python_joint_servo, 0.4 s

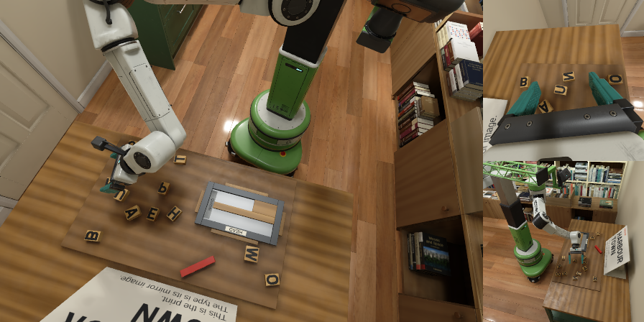R joints 56 99 -138 116 37 -78 -34, 825 -258 168, 34 -65 -68, -89 -46 0, 94. Torso joints 573. Base. Camera 862 155 794, -38 -16 -91, -49 87 6
arm.servo_j([0.972, 1.724, -2.417, 2.021, 0.640, -1.359, -0.599])
arm.gripper.move(0.094)
torso.move(0.573)
base.move(0.000, 0.000, 0.000)

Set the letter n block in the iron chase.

arm.servo_j([1.022, 1.616, -2.375, 1.946, 0.592, -1.357, -0.688])
arm.gripper.move(0.054)
torso.move(0.575)
